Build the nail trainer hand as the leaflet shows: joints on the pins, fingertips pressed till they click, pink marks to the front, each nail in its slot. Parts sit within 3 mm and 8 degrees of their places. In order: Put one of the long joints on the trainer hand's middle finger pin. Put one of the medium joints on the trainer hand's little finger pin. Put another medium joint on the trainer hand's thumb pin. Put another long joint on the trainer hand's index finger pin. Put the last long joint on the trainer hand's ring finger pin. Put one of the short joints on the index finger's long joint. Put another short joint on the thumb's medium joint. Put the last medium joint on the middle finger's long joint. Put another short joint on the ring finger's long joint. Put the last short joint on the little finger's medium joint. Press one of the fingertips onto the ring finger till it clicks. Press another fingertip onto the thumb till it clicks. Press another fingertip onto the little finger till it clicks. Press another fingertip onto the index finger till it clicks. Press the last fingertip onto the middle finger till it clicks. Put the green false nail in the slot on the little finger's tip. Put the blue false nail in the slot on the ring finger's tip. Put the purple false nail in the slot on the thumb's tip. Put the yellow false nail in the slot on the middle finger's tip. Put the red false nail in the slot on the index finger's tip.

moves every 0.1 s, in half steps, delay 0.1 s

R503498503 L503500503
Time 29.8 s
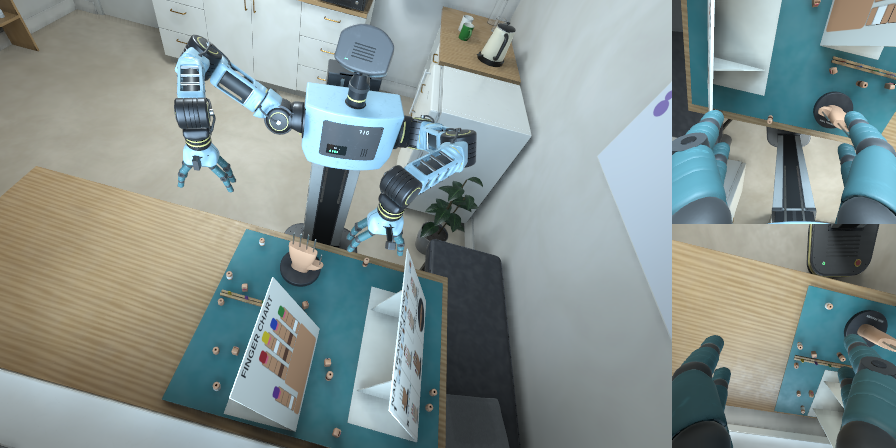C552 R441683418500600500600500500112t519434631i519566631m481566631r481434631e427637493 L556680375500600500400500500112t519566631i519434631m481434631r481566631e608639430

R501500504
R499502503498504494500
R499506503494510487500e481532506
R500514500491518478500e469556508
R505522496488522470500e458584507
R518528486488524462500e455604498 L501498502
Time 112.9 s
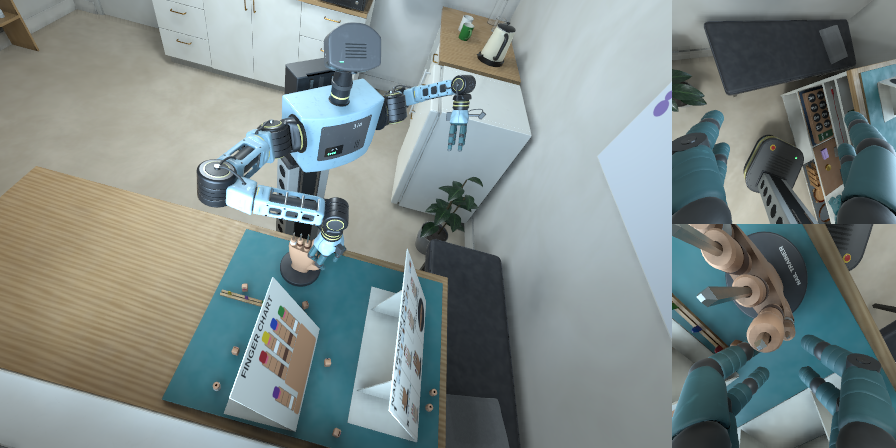C552 R529724388501600501577499564032t519476631i519524631m481523631r481476631e453663398 L655701515515585450453462420112t519566631i519434631m481434631r481566631e602702581

R470400420491506496500
R463390410489508495500
R456386402489510495500
R451384401487510495500
R443388399487510495500e495472511
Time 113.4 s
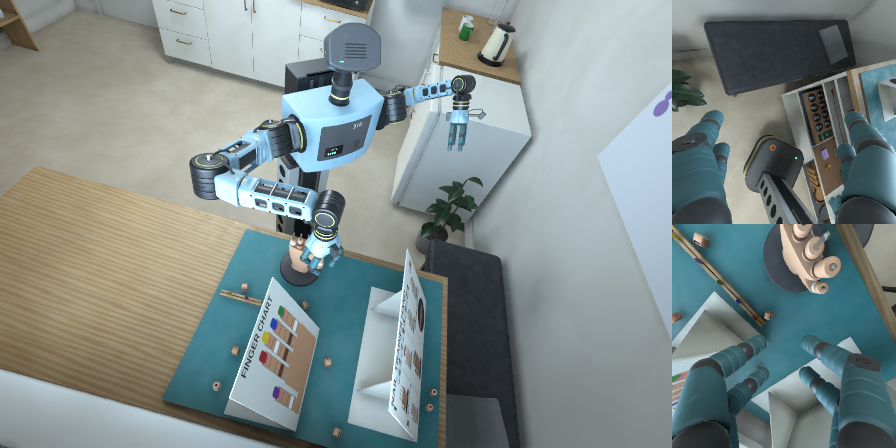C552 R522702370504600495580500560032t519476631i519524631m481524631r481476631e450659401 L655701515515585450453462420112t519566631i519434631m481434631r481566631e602703581

R435390399485510494500
R423398402485512494500
R410406405483512494500
R395420410483512494500
R379438414483512494500
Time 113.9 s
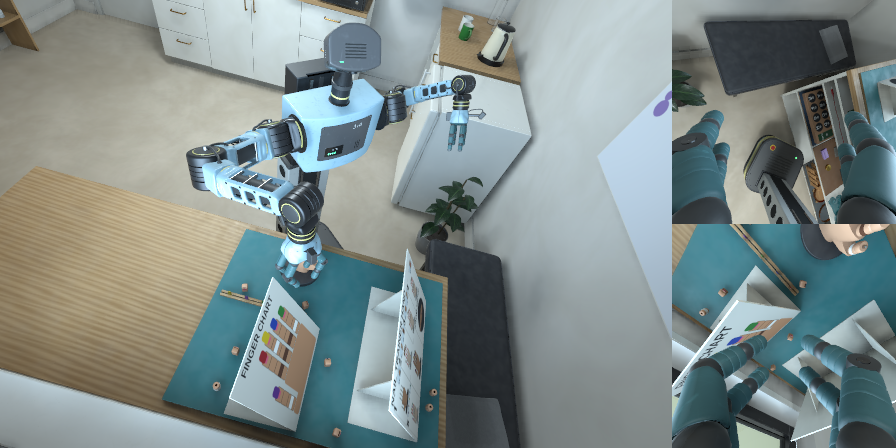C552 R508680349509598485584501554032t519476631i519524631m481524631r481476631e449655403 L655701515515585450453462420112t519566631i519434631m481434631r481566631e602703581

R368464419483514494500
R360490424483514496500
R362520424483514496500
R373548423483514496500
R390574419483512494500
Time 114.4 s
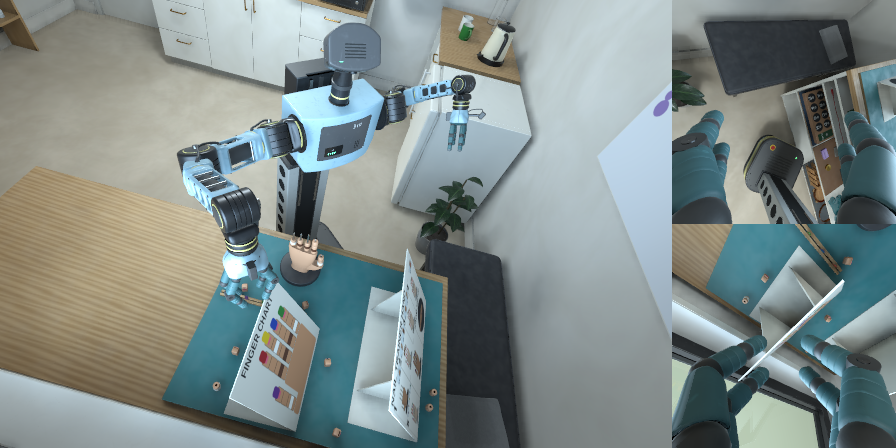C552 R481676331512596474589502546032t519476631i519524631m481524631r481476631e443657406 L655701515515585450453462420112t519566631i519434631m481434631r481566631e602703581

R412594414483512494500e482530506
R435610412483512494500e491528502
R453622414483512494500e501526494
R467632419483512496500
R477638428483512496500
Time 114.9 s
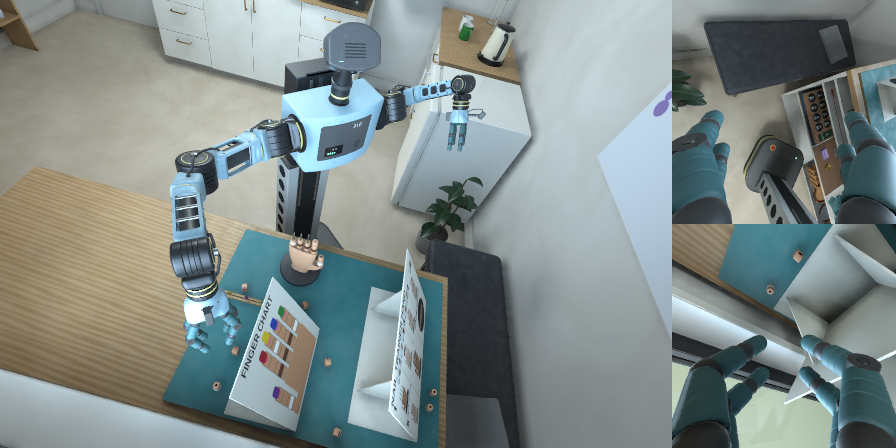C552 R465697313515592463592501538032t519476631i519524631m481524631r481476631e440663406 L654701515515585450453462420112t519566631i519434631m481434631r481566631e602702581

R484642438483510494500
R490646450483510494500
R493640463485510494500
R495628478486508497500
R497604489490506498500
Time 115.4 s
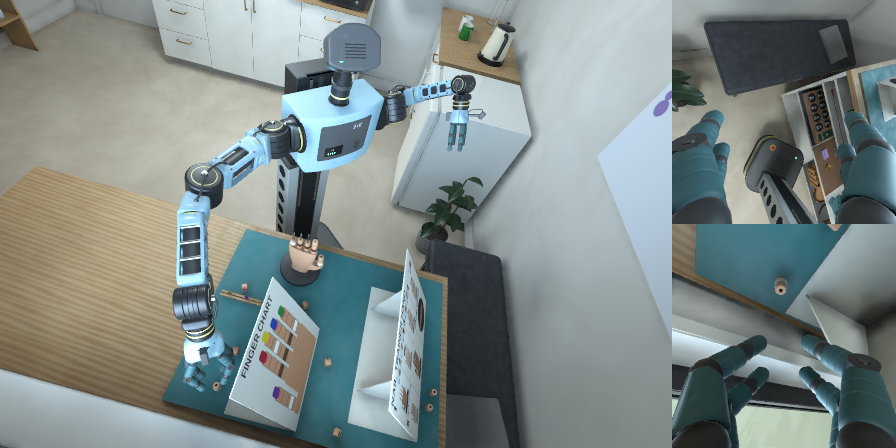C552 R463727301515587453595500531032t519476631i519524631m481524631r481476631e444671402 L655701514515585450453462420112t519566631i519434631m481434631r481566631e602702581

R499580498492504498500
R498552500
R500528502
hold
hold
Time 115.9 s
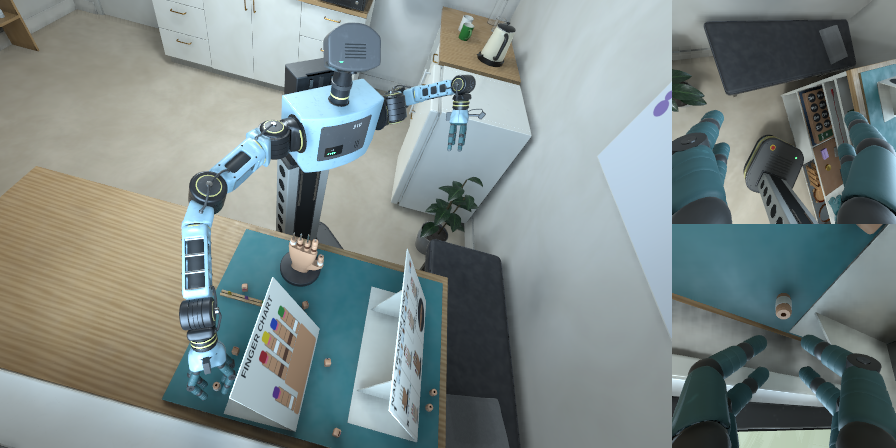C552 R462740299515585449596500529032t519476631i519524631m481524631r481476631e446676401 L655701515515585450453462420112t519566631i519434631m481434631r481566631e602703581

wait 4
R501496502
hold
hold
hold
R497522503
R497544503
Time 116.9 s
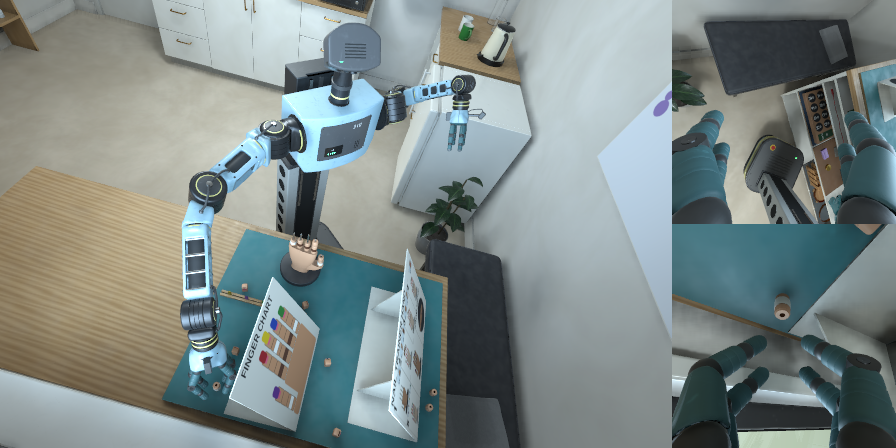C552 R463741299515585449596500529032t519476631i519524631m481524631r481476631e445676402 L655701515515585450453462420112t519566631i519434631m481434631r481566631e602702581

R497560503
R500558502
R500540502
hold
hold
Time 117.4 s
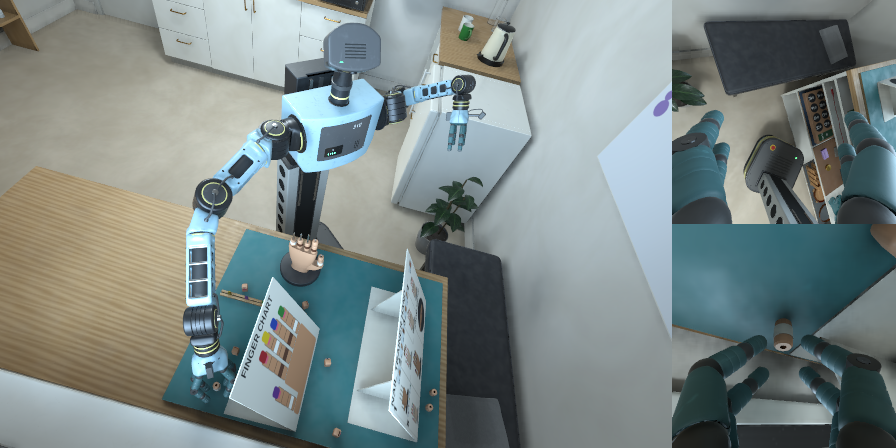C552 R462751299515585449596500529032t519476631i519524631m481524631r481476631e448681400 L655701514515585450453462420112t519566631i519434631m481434631r481566631e602702581

hold
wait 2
Rt500511500i500488500m500488500r500511500
hold
Rt500506500i500494500m500495500r500506500
Rt500503499i500494498m500493498r500507498
